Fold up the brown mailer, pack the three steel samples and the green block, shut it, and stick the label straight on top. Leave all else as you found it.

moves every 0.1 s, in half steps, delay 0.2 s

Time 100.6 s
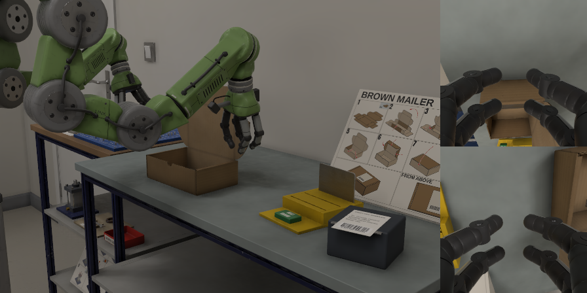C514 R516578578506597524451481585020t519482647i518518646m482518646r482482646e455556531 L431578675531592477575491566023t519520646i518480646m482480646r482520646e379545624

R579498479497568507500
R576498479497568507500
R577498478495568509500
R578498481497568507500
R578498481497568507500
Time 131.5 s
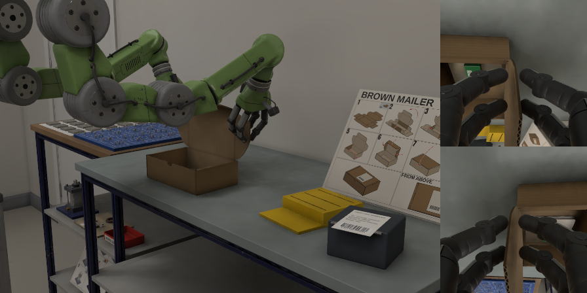C514 R514578612479591537421506439010t518488646i518513647m482513646r482487646e468547546 L467578666534591475570493571008t519512647i518487647m482487647r482512647e395543627

R489498491500526503500t500505500i500495500m500495500r500505500 L492498491497474500500t500502501i500501502m500496502r500502502
R483500489502544504500t500499500i500495500m500495500r500504500 L488498483496456499500t500497499i500503499m500505499r500496499
R479498488503554505500i500495500m500501500r500505500 L485500477494446498500t500490495i500514493m500516492r500486493
R476500488503556505500t500508496i500492496m500490495r500508496 L485498477494444498500t500483491i500521487m500524487r500478487
R474500494505560507500t500518492i500484490m500481490r500516491 L490498477494442495500i500518490m500522488r500480489
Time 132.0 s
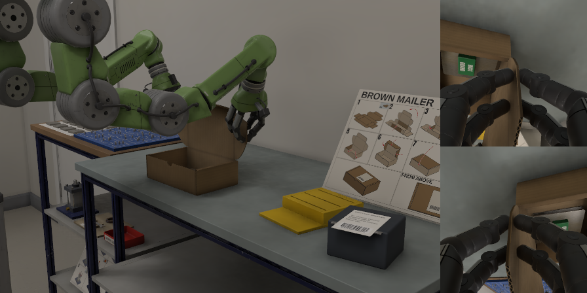C514 R512578611488590542407505464001t518489648i518506647m482510648r482493647e462554542 L465578664541590483547495588000t519510646i518494644m482491646r482506645e390547621

R473500499506562505500t500523489i500478486m500473485r500522486 L496498476495438493500r500482490
R472500500506564505500 L496498473494434492500
R472498500509566505500t500519490m500475486 L498498470494434492500
R472498506511564506500 L503498471492436491500r500481489
R474498510512562507500 L507498472490440490500
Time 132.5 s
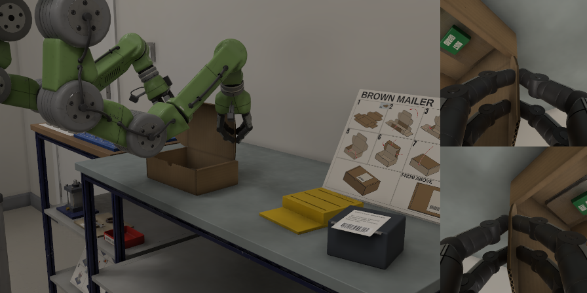C514 R506579610510588547402501519000t518492646i518505645m482508646r482495646e450564537 L463579659548587505493499600000t519509645i518495644m482492645r482505645e380553608

R476498511514560509500 L510496475490440487500
R478498511512554507500t500514493i500483491m500482491r500517491 L510496478492446488500t500487494i500515492m500518490r500483490
R489496504506518502500t500505498i500494497m500494497r500506497 L504496488497482495500t500490495i500512494m500515492r500486492
R503496497498480499500t500499500i500499500m500501500r500499500 L497496503502520501500t500493497i500508496m500511495r500490495
R513496493495460496500t500498500i500501500m500502500 L494496513505540504500t500498499i500503499m500503499r500496499
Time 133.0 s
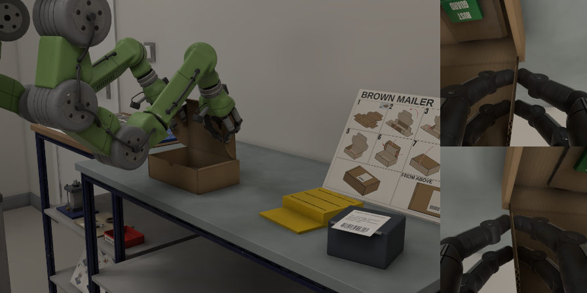C514 R502579612526585546420493559000t519492646i518506646m482507646r482493646e443568535 L465579654549585520451507587000t519508645i518495644m482492645r482506645e376555601

R516498493494456495500t500500499i500499500m500501500r500501500 L495496516506544505500t500501500i500501500m500499500r500499500
R516498493492454494500t500500499i500500499m500501500 L493496515508546506500t500501500i500499500m500499500r500501500
R515496491494454495500t500498500i500502499m500503500r500499499 L493496515506546505500i500501499m500500499r500499499
R515496491494454495500t500494500i500508500m500506500r500493499 L493496515506546505500i500500499m500500499r500499499
R514496489495454493500t500496500i500506501m500503500r500495499 L489496517506546505500t500501500i500498500m500498500r500501499
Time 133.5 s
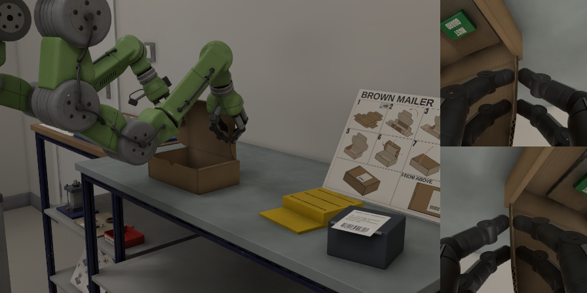C514 R505579611513587548404499529002t519489646i518507646m482509646r482491647e448566536 L464578658549587508483501599001t519511646i518493645m482491646r482508646e378554605

R512490466495450483500t500494500i500509501m500506500r500492500 L469490516516550503500t500506500i500492501m500493501r500508500
R511482445497444475500t500497500i500505501r500496501 L448484517526556500500t500505500i500493501m500496501r500506500
R520480444499438473500t500496500i500507500m500507500r500494501 L447480524528562500500t500508501i500490502m500492501r500509501
R533482462496436476500i500504500m500504500 L465482536524564502500t500503501i500495501m500496501r500505501
R553490492493434484500t500495500i500506500m500506500r500494500 L497490554517564504500t500506501i500492501m500492501r500508501
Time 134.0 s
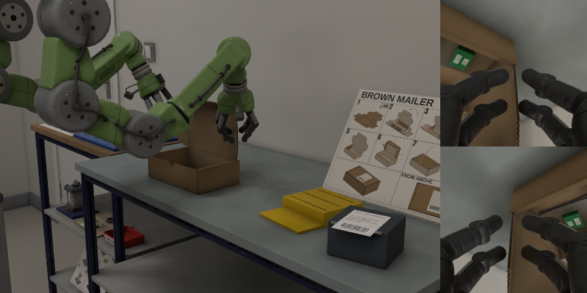C514 R509576603503588548402513484018t519482646i518516646m482516646r482483646e452561535 L457576662548588497528487595013t519516646i518487645m482486646r482514645e380552610

R565494519489436488500t500497500i500503500m500503500r500497500 L525496561512564507500t500503500i500496500m500496500r500504500
R546496548489442491500t500494500i500506500m500507500r500494500 L551496542511556509500t499507500i500492500m500492500r500508500
R516496562494454492500m500505500 L562494512509546508500
R497494542497474495500 L542494493505526504500t500504500
R490492512 L512492489
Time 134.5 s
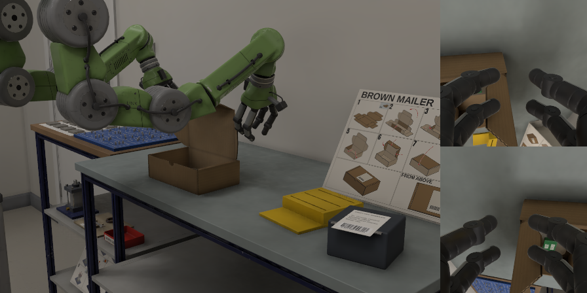C514 R521575606488591540427520434032t519475646i518524646m482524646r482476647e466549541 L461574673539591484574479564030t518524646i518477646m482477647r482523646e389545625

L496494489
R493496497501500498500
hold
hold
R502502501
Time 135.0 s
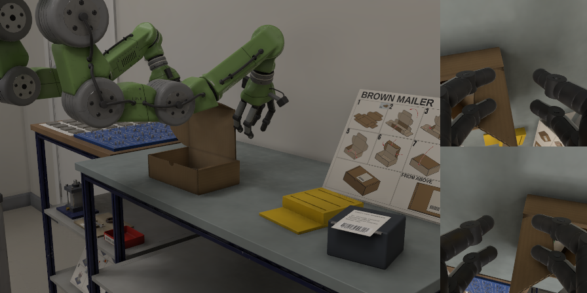C514 R519574609488591538433521429036t519473646i518526646m482526646r482474647e468546545 L464573672537591483579479558036t519526646i518474646m482474647r482526646e394543628

hold
R498496496
hold
hold
hold
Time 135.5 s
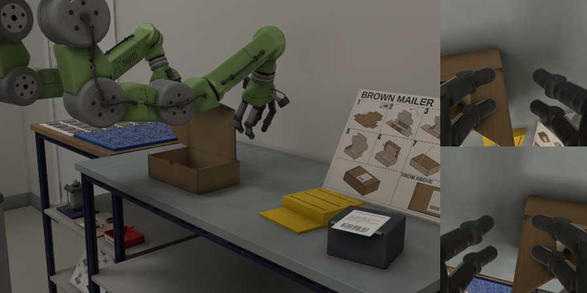C514 R520574610487592538433520429036t519473646i518526646m482527646r482474647e469546545 L465574672537591482579479558036t519526646i518474646m482474647r482526646e394543628

hold
R479502501498490499500 L499502479502510501500
R459504503497482497500 L498504458505520504500
R449504505497478497500 L500506449505524504500
R451502509498478496500 L505504450504524501500
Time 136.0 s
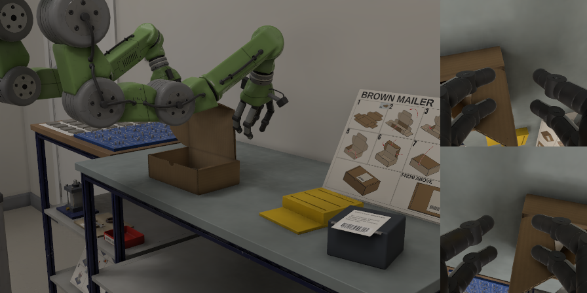C514 R516575610486592536438520425036t519473646i518526646m482527646r482474647e467546545 L465574668535592481583479553036t519526646i518474646m482474647r482526646e394543626

R447498508499480494500 L503498446506518499500
R443496503503486493500 L495496442508512496500m500499499
R448506488508494491500 L482506449509506492500m500498500
R455520473510498488500m500500501 L470520458510502488500
R463530470511500486500 L465532467511500486500
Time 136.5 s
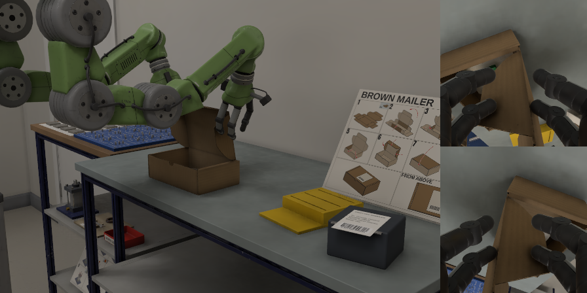C514 R505575612486593535450524417036t519473646i518526646m482527646r482473647e461548545 L465575657533593482589476539036t519526646i518474646m482474646r482527646e392545620

R469538472513500487500 L467538471511500486500
R473544476512500489500r500502500 L474542479510500488500m500501500r500498500
R485540477509500489500 L479542485509502489500r500497501
R509512476503498493500r500503500 L488526493507510498500m500502500
R533478478501496496500m500498499 L497508500505518507500m500503499r500496500
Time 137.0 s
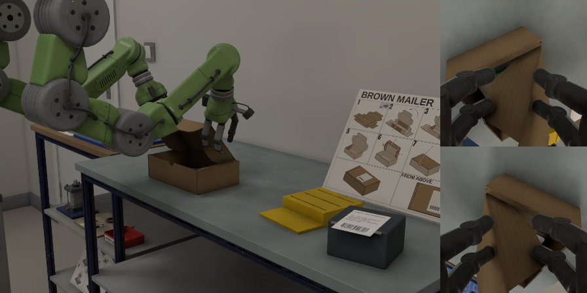C514 R497583605497589545454538420037t519473646i518526646m482528647r482471647e447560534 L458583650544589491585461536036t519526646i518474646m482471647r482529646e380558608

R534440499501506498500 L503498505504522511500
R512424523500518500500i500501500m500500499r500500499 L503498505506524512500m500504499r500494499
R461432532495528493500m500501500r500499500 L502498504506524512500
R412454532490532487500t500499500 L499498504504522511500m500502500r500494499
R385468530487534484500i500501500m500501500 L496498502502514507500m500500501
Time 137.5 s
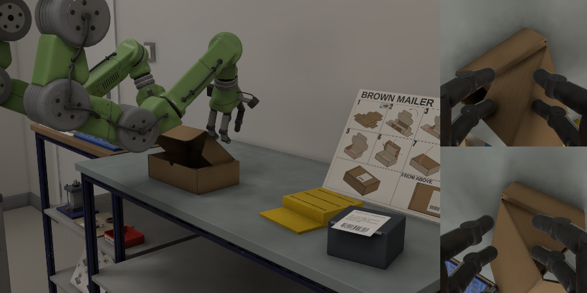C514 R500572606505589544448540425037t519473646i518526646m482526646r482474646e448557535 L458585650536592488592466517036t519526646i518474646m482474646r482528647e382557610

R382470531487534484500t500499500i500501500m500502500r500499500
R385470533486532486500 Lm500499500
R395474531487530487500m500501500
R434484518492520491500
R475494505
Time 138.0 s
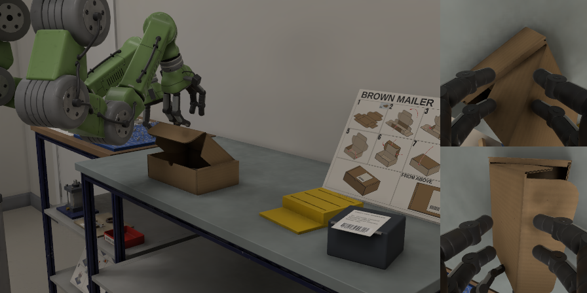C514 R474565613527591531434540437039t519472646i518527646m482528647r482473647e436555537 L457585651533594487594468511036t519526646i518474646m482474647r482527647e384556611

hold
hold
hold
hold
R498516499499500502500
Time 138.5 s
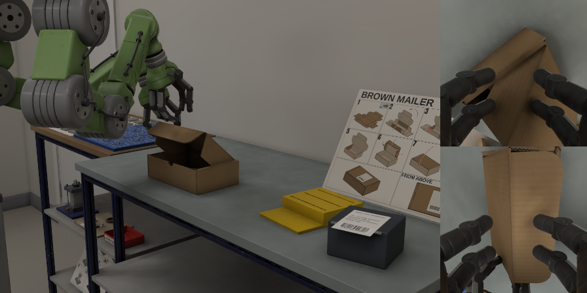C514 R469564615531591527431541440039t519472646i518527646m482528647r482472647e433553539 L457585651533594487594468511036t519526646i518474646m482474646r482526646e384556611

R500534500497498503500
R500542500496498505500
R501542498497498503500
R503544500503500497500
R505544504509500492500 Lr500496500
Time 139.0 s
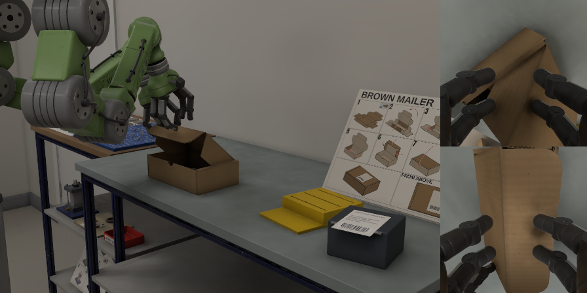C514 R469572615528593525431538438039t519472646i518527646m482528647r482472647e433556538 L457585651533593487594468511036t519526646i518474646m482474646r482526647e384556611

R509536508512500489500
R512526510512500489500 L498500496
R517524514506500492500 L492504494
R517526514i500501501 L488510490500498500500
R506534505508500491500 L484516487495498506500r500497499
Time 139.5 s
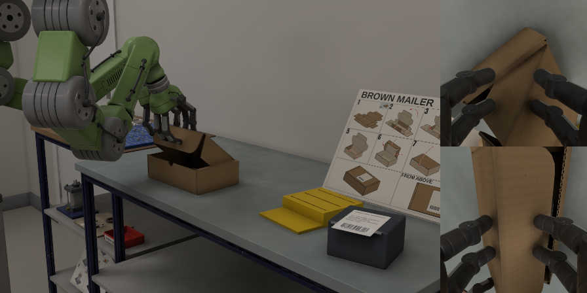C514 R471580618535588531434547441040t519472646i518528646m482528646r482472647e432564535 L457585651533594487594468511036t519526646i518474646m482474646r482525647e384556611

R492540491517500483500 L484524485490500512500
R483546483522500476500i500498500m500498500 L486526486487502516500
R484542482520498478500 L486522489489500514500
R487526487504498495500i500497500 L481502508491492508500r500494498
R492508491489500514500m500498500 L476478529494486501500
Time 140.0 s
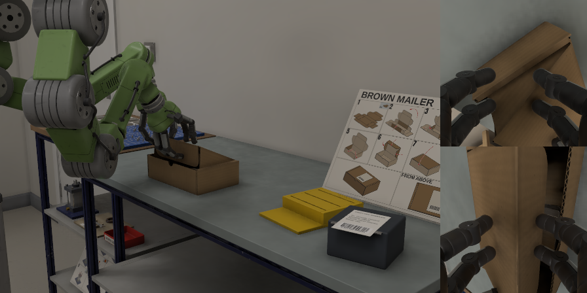C514 R471589617545580540441560447041t519472646i518530647m482529647r482472647e429571526 L454590648526595481596476513036t519526646i518474646m482474646r482528647e383556610

R495498496478500524500m500498500 L473464543497482497500r500498499
R495500496476500527500i500497499 L474464541497482497500r500502501
R494502495477500525500 L481476526r500503501
R494504495480500522500i500496499r500503500 Lr500503501
R497506495482500519500t499503500i500499500r500504500
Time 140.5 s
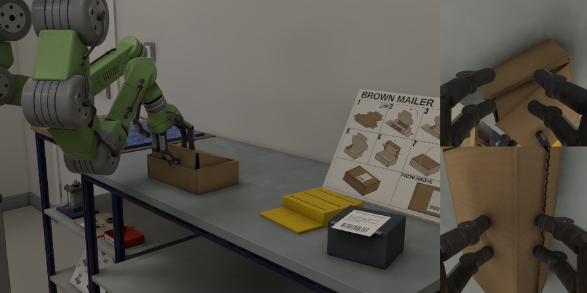C514 R469592616532591528433543439041t519470647i518528647m482528647r482470647e431569531 L448584656528594480594478527036t519526646i518474646m482474646r482525646e382551614

R497508495485500519500i500501500m500501500r500505499 L501498496500500500500
R497516495484500520500 L500498497
R495524493481500520500r500506499
R494526492487500513500r500506499
R492524491t501499500
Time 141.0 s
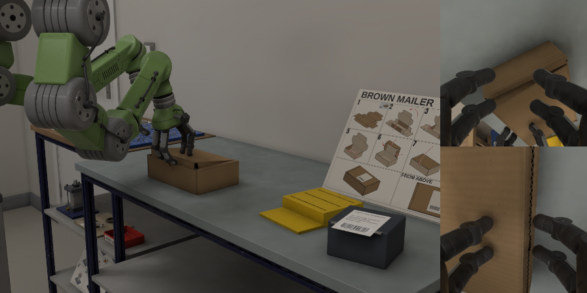C514 R468594614517597515428523435038t518473647i518527646m482528647r482470647e434565537 L448584656528594480594478527036t519526646i518474646m482474646r482526647e382551614

R494518492
hold
Rr500505500
hold
R498500499r500506500 L507498498t500498500i500502500m500502500r500497500
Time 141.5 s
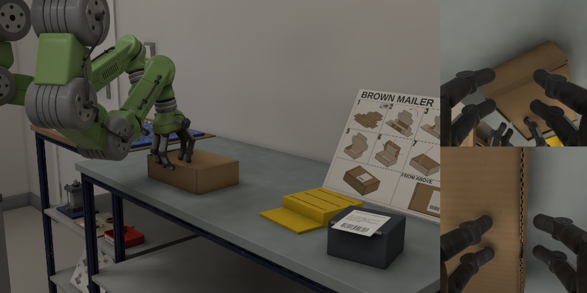C514 R467598613514598513427519434040t519472647i518528646m482528647r482471646e434564538 L447584656528594480594478527036t519526646i518474646m482474646r482526647e382550614

R500468500501500498500r500507500 L536488493496496499500t500495500i500504500m500504500r500495500
R503434503507498495500t500501500i500499500m500499500r500505500 L567478490491492498500t500493500i500507500m500507500r500493500
R511434509517494485500r500499500 L587472488488490496500t500490500i500510500m500511500r500493500
R518464512523492478500t500503500i500498500m500497500r500499500 L591474486488490496500t500496499i500505499m500506499r500494498
R525486517532490470500t500504499i500496499m500495499r500504499 L591474486488490496500t500499500i500500501m500501500r500498500
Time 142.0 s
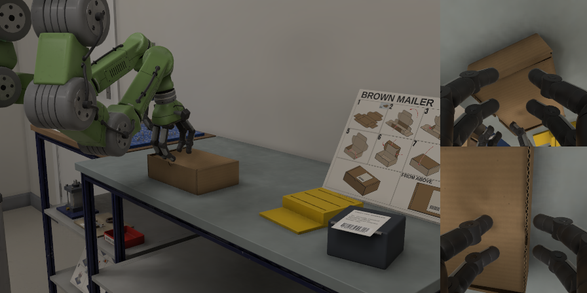C514 R468589614516597516428523434039t519472647i518527646m482528647r482476646e434562539 L457581655529593476593479531025t519520646i518479646m482478646r482521647e386548616

R526494521541490466500t500502500i500498500m500498500r500502500 L584474486488490496500t500496500i500503500m500503500r500496500
R528498526546488463500t500503499i500496499m500496499r500503499 L553482492t500497501i500503501m500503501
R530498527548486459500t500507498i500490498m500490497r500509498 L519492495t500496500i500505500r500496500
R531498528550486458500t500502500i500498500m500498500r500501500 Lt500495500i500505500m500505500r500496500
R531498528550486458500t500503500i500495499m500495499r500505499 Lt500495500i500505500m500505500r500496500
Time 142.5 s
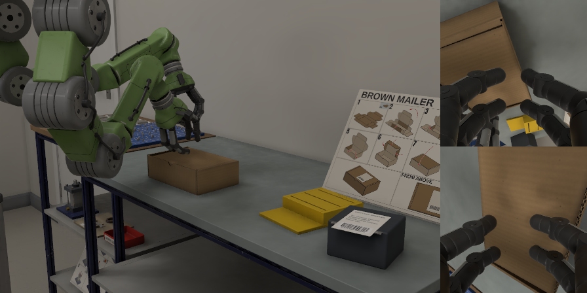C514 R476586622541576551449565443027t519478646i518522645m482521646r482480645e429574525 L476576653533590470590480539012t519514647i518485647m482485647r482514646e399542623

R533500529550486458500t500499502i500501502m500502502r500498502 Lt500495500i500505500m500505500r500496500
R530500527547488461500t500502500i500496500m500496500r500504500 Lt500495500i500505500m500505500r500496500
R519498515533492475500t500509497i500487496m500487496r500512496 Lt500495500i500505500m500505500r500496500
R506498505t499500500i500501500m500501500r500498500 Li500505500m500505500r500496500
R500498500505498497500t500497501 Lr500495500
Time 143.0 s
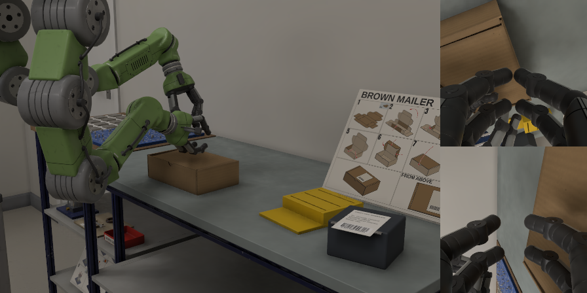C514 R484585630552537577480593469016t519483645i518515645m482515645r482485645e425580511 L476576652534589471589479539000t519506647i518492647m482492647r482509646e399543623

Rt500495502i500508503m500508503r500492503 Lt500495498i500507497m500506497r500495498
Li500507497m500506497r500494498
Lr500495498
Li500507497m500506498r500495498
L500498497
Li500506497
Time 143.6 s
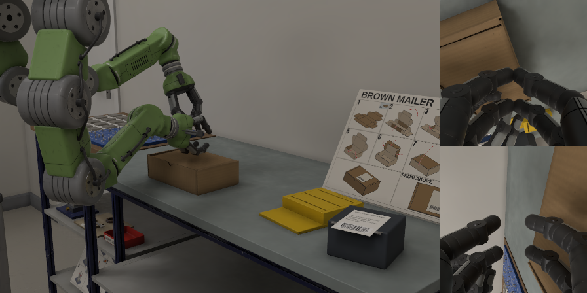C514 R484585630552534578481594471023t518480647i518519647m482520647r482480647e424580510 L476576652534589471589479539000t519505647i518493647m482494647r482507647e399543623

L497498497
L497498497t500496498m500505497
hold
Lr500496498
B500499500
Lt500497498i500505498m500505498 B498494500
Lr500496498 B496488500
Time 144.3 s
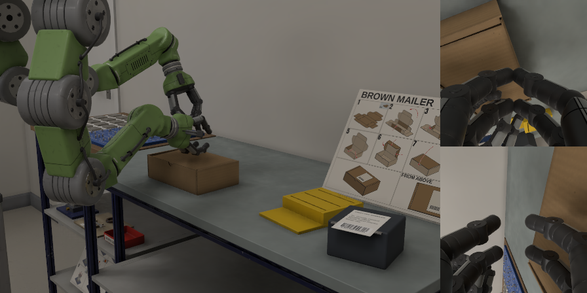C514 R484585630552534578481594471023t518480647i518520647m482520647r482480647e424580510 L476576652534589471589479539000t519505647i518493647m482494646r482507647e399543623

B494481499
B493475499
B491468499
B489463499
B487457498
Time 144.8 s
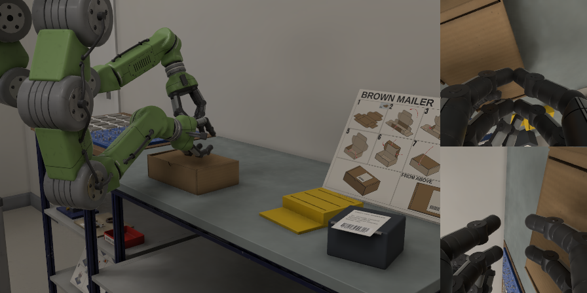C514 R489585620553534578481594471023t518480647i518520647m482520647r482480647e429580500 L480576642534589470590479539000t519506646i518493647m482494646r482507646e403543612

B485452498
Lt500497498m500504498 B484448499
B483443499
Lr500497498 B482439498
Li500504498 B480436497
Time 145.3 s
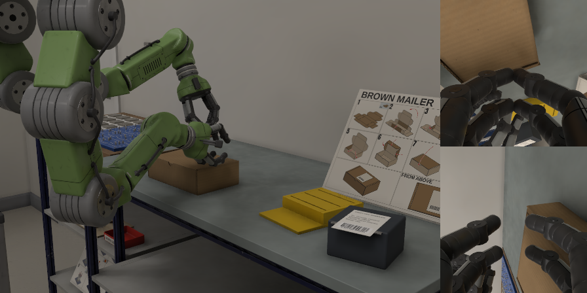C514 R499585595553534578481594471023t518480647i518520647m482520647r482480647e439580476 L491576618534589470590479539000t519506646i518493647m482494646r482507646e414543588

Lt500497499 B479434498
B479431498
B479429498
B479428497
B478429498
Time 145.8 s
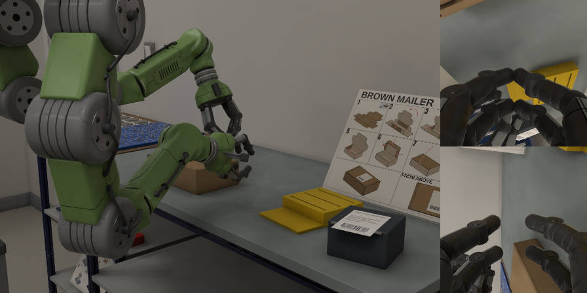C514 R514585561554534577481594472023t518480647i518520647m482520647r482480647e452580442 L506576583533589470590479538000t519506646i518493647m482495646r482507646e428543554

B478429498
B478429498
Lt500498498 B479430497
B480433497
B481436498
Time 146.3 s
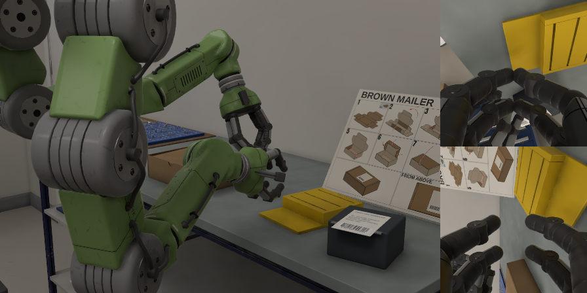C514 R529585524554534577480594472023t518480647i518520647m482520647r482480647e466580406 L521576547533589470590479537000t519506646i518493647m482495646r482507646e443543519

B482439498
B482443498
B484448498
B485452499
B487457499
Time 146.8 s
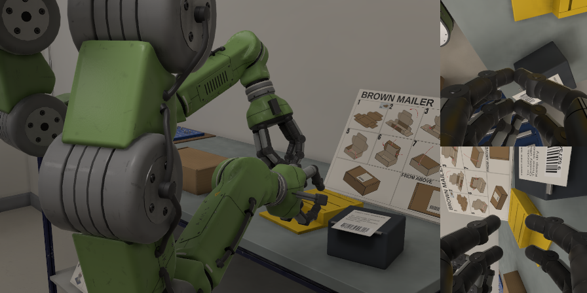C514 R541585496555534576480594472023t518480647i518520647m482520647r482480647e476580381 L533576518533590470591479537000t519507646i518494646m482495646r482507646e454543494

B489462499
B491468499
B492475499
Li500503498 B494481499
B496488500
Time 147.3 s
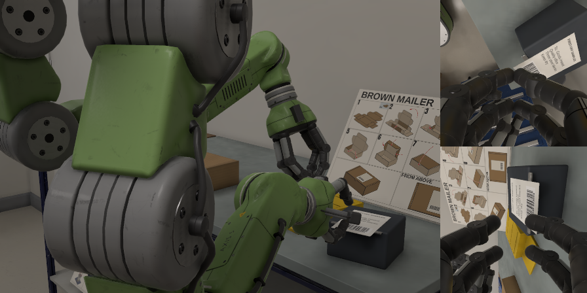C514 R550585475555534576480594472023t518480647i518520647m482520647r482480647e485580358 L542576497532590470591479536000t519507646i518494646m482495646r482507646e463543471

B498494500
Li500503499
hold
hold
hold
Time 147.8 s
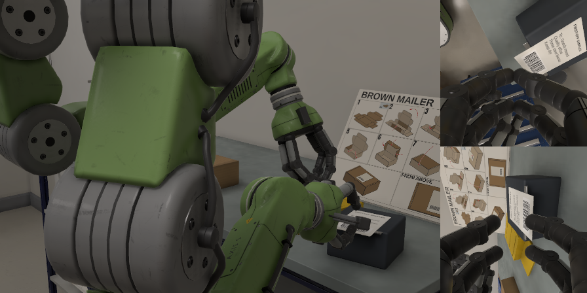C514 R550585472555534576480594472023t518480647i518520647m482520647r482480647e486580355 L543576494533589470591479536000t519506645i518493646m482495646r482507646e465543468

hold
R504524508505500497500t500501500
R510550523511500493500i500499500m500499500
R513560531512500492500t500504499i500494498m500494498r500506498
R515550533512500492500t500502500i500498500m500497500r500502500
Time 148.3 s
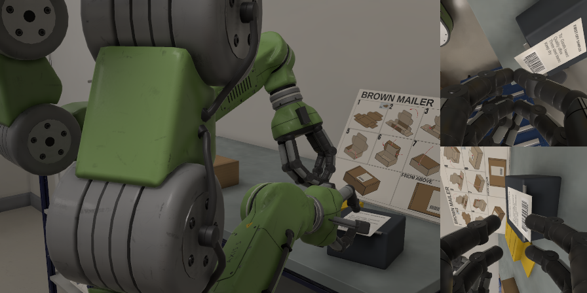C514 R552590474556531577482595475023t518481647i518519647m482520647r482480647e486581355 L543576494533589470591479536000t519506645i518493646m482495646r482507646e464543468

R516532531t500502499i500497499m500497499r500503499 Lm500503498
R519514531t500505499i500493498m500493498r500507498
R520504529t500503501i500497501m500498501r500503501
R520502526t500501500i500498500m500497500r500502500
R512500517t500499501i500502502m500501502r500498502
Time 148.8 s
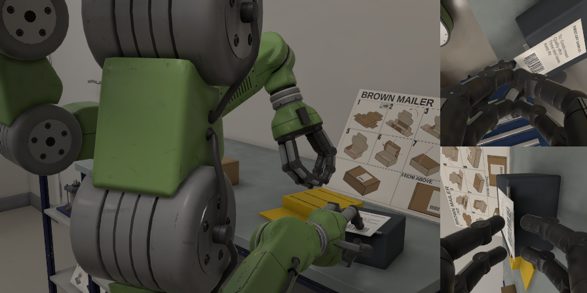C514 R556597482557524579486597480012t518485646i518513645m482513645r482486645e489582361 L543576495533589469591479536000t519506645i518493646m482494646r482507646e464543468

Rt500500501m500501500r500499500 Lr500497499
Rt500501500
Rt500502500i500497500m500497500r500502500
R500498497t500506499i500494499m500496500r500504500
Rt500505500m500496500
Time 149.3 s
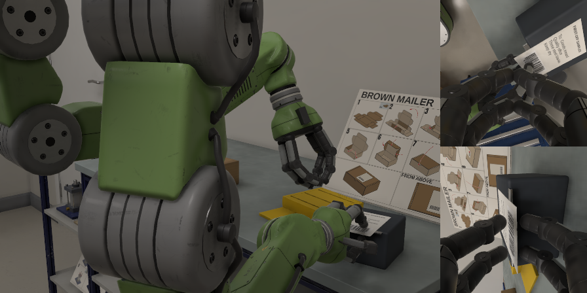C514 R558597485557524579486597480011t518486647i518514647m482513646r482486646e491582365 L543576495533589469591479536000t519506645i518493646m482494646r482507646e464543468

Rt500505500i500495500m500495500r500504500
Rt500504500i500496500m500495500r500504500 Li500504499
Rt500505500i500496500m500495500r500504500
Rt500499500i500496500m500496500r500504500
Rt500501499i500498499m500498499r500501499
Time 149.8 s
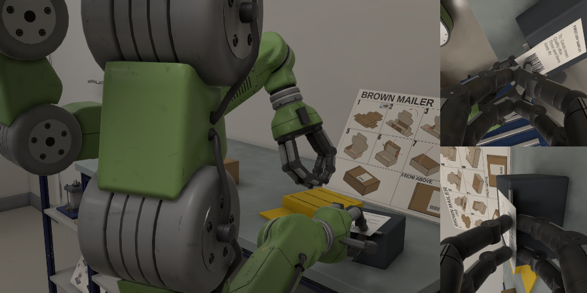C514 R558597485557524578486597480000t518493647i518508647m482507647r482491647e491582365 L543576495533589469591479536000t519506645i518493646m482494646r482507646e464543468

Rt500505497i500493496m500493496r500506497
Rt500510496i500490495m500489495r500510495 Lm500504499
Rt500510495i500487494m500488494r500513494
Rt500510496i500488495
Rm500488494r500511495 Lt500497499
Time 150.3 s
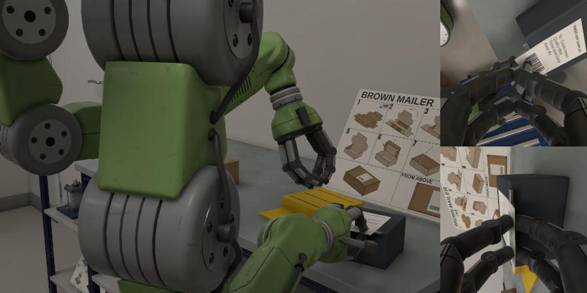C514 R559597485557524579486597480000t518494646i518506646m482505646r482493646e491582365 L543576495533589469591479536000t519506645i518494646m482494646r482507646e464543468

Rt500509496
Ri500488494
R497498497
R498484496
R499470492
R505452475497500503500
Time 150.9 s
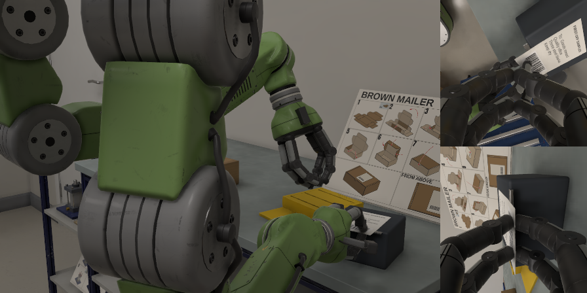C514 R559597485557524578486597480000t518494646i518506646m482505646r482493646e491582365 L543576495533589469591479536000t519506646i518493646m482494646r482507646e464543468

R509440461493500505500
R512434453489500507500
R515434453489500507500
R517436454491500508500
R514440457491500508500
